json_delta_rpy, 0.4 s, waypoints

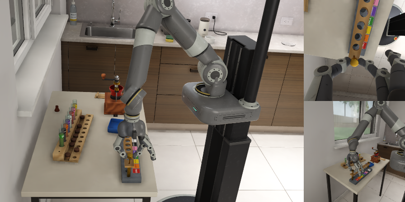R 474 152 139, -2 -3 -100, -100 8 2, 18, tips 0 -22 176, 30 95 176, 0 20 178, -30 94 176. Base. Camera 887 1380 1059, -33 -83 -45, -94 33 9

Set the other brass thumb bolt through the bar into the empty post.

{"arm": {"position": {"x": 0.1, "y": 0.0, "z": -9.9}, "grip": 0.02, "thumb": {"thumb_x": 0.0, "thumb_y": 14.4, "thumb_z": -4.9}, "index": {"index_x": 0.0, "index_y": -0.4, "index_z": 0.2}, "middle": {"middle_x": 0.0, "middle_y": -21.4, "middle_z": -8.8}, "ring": {"ring_x": 0.0, "ring_y": 0.1, "ring_z": -0.1}}, "base": {"forward": 0.1, "left": 0.0, "turn_left": 0.0}}
